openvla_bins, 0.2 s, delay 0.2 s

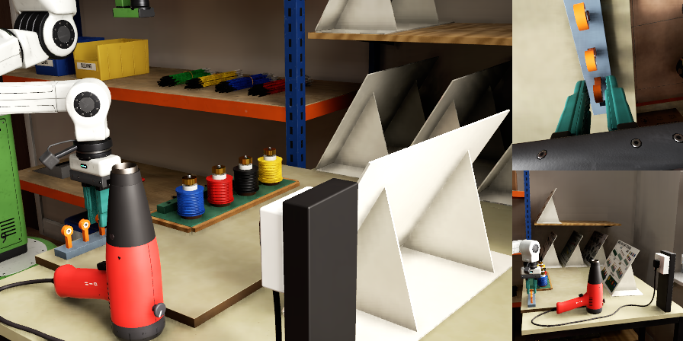R -295 89 1221, 3 96 28, -79 -15 60, 22. Base. Camera 484, -3 -96 -28

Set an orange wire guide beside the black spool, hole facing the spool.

128 128 128 128 128 128 0 128 128 128
